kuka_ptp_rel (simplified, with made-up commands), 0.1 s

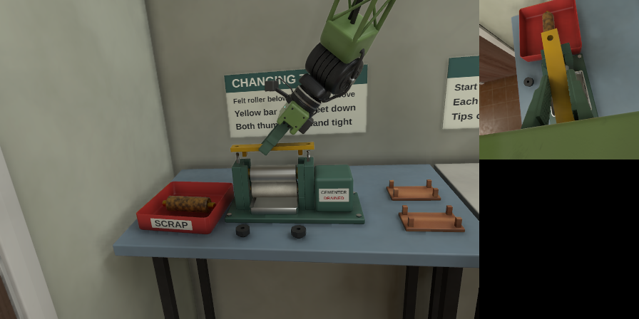R joints -1 43 98 72 37 62, 972 154 153, 34 57 -74, 86 -51 0, 25. Torso joints 594. Base. Camera 246 452 411, 90 -30 -33, -34 -93 -9

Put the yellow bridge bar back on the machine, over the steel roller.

PTP_REL {A1 -0.01, A2 0.30, A3 0.11, A4 0.52, A5 -0.13, A6 -0.64}
GRIP(11.7)
